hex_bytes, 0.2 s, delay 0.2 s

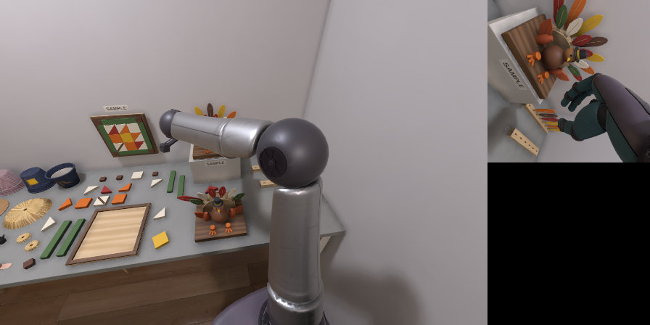R -96 396 587, 61 77 20, -23 -7 97, 19, tips 15 30 125, 24 64 125, 6 64 125, -10 40 66, -21 39 59. Base. Head -20 40. Camera 681, 0 64 77, 100 0 0

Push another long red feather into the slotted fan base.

71088390E92E8E682ACD0800800800800800800800800800800800800800800800800800800800800
